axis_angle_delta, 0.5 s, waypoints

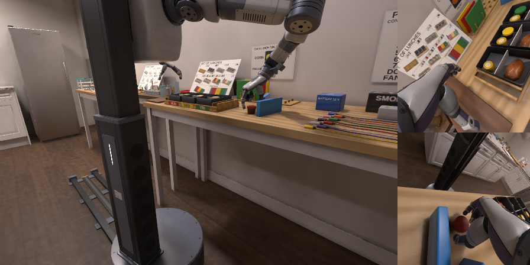R 359 -326 897, 0 0 -100, -63 78 0, 36, tips 15 12 124, 15 82 125, 7 43 74, -10 41 66, -21 39 59. L 497 300 1011, 0 0 -100, -77 64 0, 96, tips 15 24 116, 21 -118 117, 4 -118 118, -12 -119 114, -28 -115 95. Base. Camera -541 -670 1069, 77 56 -30, 58 -82 -4

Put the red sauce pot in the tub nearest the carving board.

right position: 0.1 0.0 0.0; rotation: -0.12 -0.82 -0.56 0.1; gripper: 2.4; thumb: 0.0 0.8 0.0; index: 0.0 -0.9 0.0; middle: 0.0 0.0 0.0; ring: 0.0 0.0 0.0; little: 0.0 0.0 0.0
left position: 0.0 0.0 0.0; thumb: 0.0 0.1 0.0; index: 0.0 0.1 0.0; middle: 0.0 -0.1 -0.1; ring: 0.0 0.0 0.0; little: 0.0 -0.1 -0.1
base: 0.0 0.0 0.0
